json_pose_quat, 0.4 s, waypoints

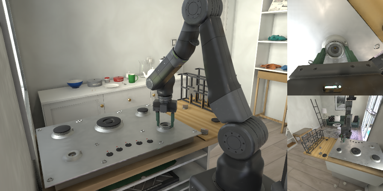R 462 60 70, 0 0 -100, -63 -77 0, 59. Base. Camera -372 528 519, 88 -38 -30, -40 -91 -4
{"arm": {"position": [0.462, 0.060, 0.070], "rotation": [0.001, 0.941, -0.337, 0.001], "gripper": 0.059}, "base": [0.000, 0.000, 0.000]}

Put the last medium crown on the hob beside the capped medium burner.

{"arm": {"position": [0.462, 0.059, 0.070], "gripper": 0.070}}
